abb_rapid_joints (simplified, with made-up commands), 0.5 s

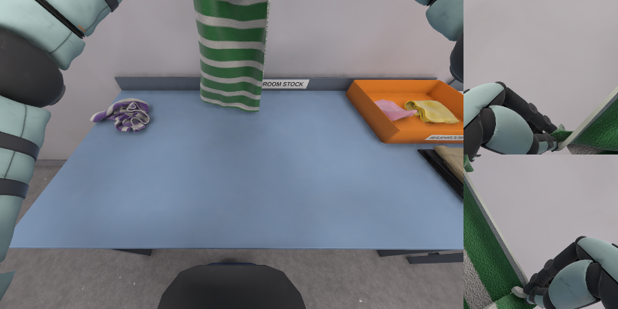R joints 123 44 -77 51 57 -30 38, 797 -98 1306, 86 0 -51, 46 43 78, 0, tips 11 34 104, 18 37 104, 3 43 106. L joints 114 38 -58 56 31 -58 83, 796 110 1300, 86 0 -51, -51 -9 -86, 0, tips 12 -32 105, 19 -44 106, 4 -41 106. Torso joints 171. Base. Head 0 40. Camera 194 0 1277, 60 0 -80, 0 -100 0
T_ROB_R: MoveAbsJ [122.5,43.8,-77.5,51.1,57.3,-30.0,38.2], v10, fine, tool0;
T_ROB_R: g_MoveTo 0.0;
T_ROB_R: Set_thumb [11.0,33.6,104.5];
T_ROB_R: Set_index [17.8,36.9,103.6];
T_ROB_R: Set_middle [3.1,42.9,106.4];
T_ROB_L: MoveAbsJ [113.6,38.3,-57.8,55.8,30.7,-58.0,83.1], v10, fine, tool0;
T_ROB_L: g_MoveTo 0.0;
T_ROB_L: Set_thumb [11.6,-32.1,104.8];
T_ROB_L: Set_index [18.9,-43.5,106.0];
T_ROB_L: Set_middle [3.8,-41.3,105.5];
Set_torso [171.0];
Set_base [0.0,0.0,0.0];
Set_head [0.0,40.2];

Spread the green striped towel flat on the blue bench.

T_ROB_R: MoveAbsJ [118.0,48.7,-75.1,64.1,44.3,-35.4,53.0], v150, fine, tool0;
T_ROB_R: Set_thumb [18.5,71.5,80.4];
T_ROB_R: Set_index [13.2,14.3,88.9];
T_ROB_R: Set_middle [4.4,27.3,96.9];
T_ROB_L: MoveAbsJ [108.0,41.9,-56.5,67.3,28.4,-63.6,88.5], v100, fine, tool0;
T_ROB_L: Set_thumb [18.4,-71.6,80.3];
T_ROB_L: Set_index [13.8,-14.7,88.7];
T_ROB_L: Set_middle [4.6,-27.3,97.3];
Set_base [0.1,-0.1,0.0];
Set_head [-0.1,40.2];
